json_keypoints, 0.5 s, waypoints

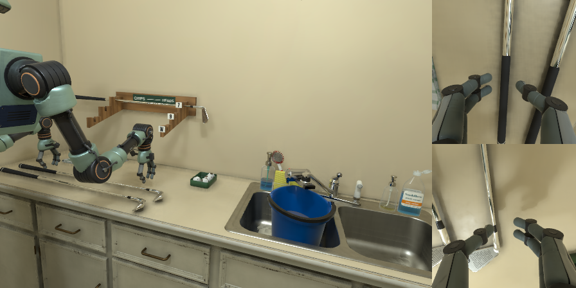R 516 -283 67, 13 0 -99, 99 0 13, 32, tips 0 -26 146, 12 24 146, -12 24 146. L 484 306 54, 10 0 -100, -100 -2 -10, 40, tips 0 29 145, 12 -28 147, -12 -28 146. Base. Camera -499 -955 510, 93 30 -21, 32 -95 6
{"right": {"points": [500.5, -282.5, 185.6, 489.9, -282.4, 63.3, 541.6, -282.6, 69.9], "thumb": [0.0, -25.5, 145.6], "index": [11.5, 24.0, 146.4], "middle": [-11.5, 23.6, 146.3]}, "left": {"points": [472.3, 306.4, 173.2, 454.1, 305.8, 50.9, 513.8, 306.9, 56.7], "thumb": [0.0, 28.8, 145.3], "index": [11.5, -28.2, 146.8], "middle": [-11.5, -28.5, 146.5]}, "base": [0.0, 0.0, 0.000]}

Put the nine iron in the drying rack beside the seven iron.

{"right": {"points": [482.9, -292.9, 166.2, 467.6, -292.8, 44.3, 520.1, -291.8, 49.1], "thumb": [0.0, -25.5, 145.7], "index": [11.5, 24.4, 146.4], "middle": [-11.5, 24.2, 146.3]}, "left": {"points": [469.8, 306.8, 167.5, 450.4, 306.7, 45.3, 510.1, 307.9, 50.6], "thumb": [0.0, 28.9, 145.3], "index": [11.5, -28.6, 147.0], "middle": [-11.5, -28.2, 146.4]}}
